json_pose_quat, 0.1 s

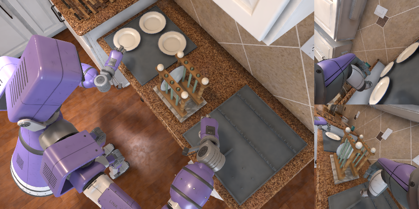R 497 -381 227, 14 10 -98, 79 59 18, 33, tips 15 23 124, 23 71 126, 6 71 125, -10 40 66. L 506 207 122, 58 50 -64, -68 -15 -72, 18, tips 15 -31 125, 24 -63 125, 7 -63 125, -10 -40 66. Base. Camera 249 -430 1118, 19 27 -94, 74 -67 -5
{"right": {"position": [0.497, -0.381, 0.227], "rotation": [0.039, 0.448, 0.890, 0.079], "gripper": 0.033, "thumb": [0.015, 0.023, 0.124], "index": [0.023, 0.071, 0.126], "middle": [0.006, 0.071, 0.125], "ring": [-0.010, 0.040, 0.066]}, "left": {"position": [0.506, 0.207, 0.122], "rotation": [0.408, -0.750, 0.510, -0.107], "gripper": 0.018, "thumb": [0.015, -0.031, 0.125], "index": [0.024, -0.063, 0.125], "middle": [0.007, -0.063, 0.125], "ring": [-0.010, -0.040, 0.066]}, "base": [0.000, 0.000, 0.000]}

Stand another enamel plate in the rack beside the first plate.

{"right": {"middle": [0.007, 0.071, 0.125]}, "left": {"position": [0.521, 0.233, 0.108], "rotation": [0.354, -0.799, 0.472, -0.117], "gripper": 0.017, "index": [0.024, -0.064, 0.125]}}
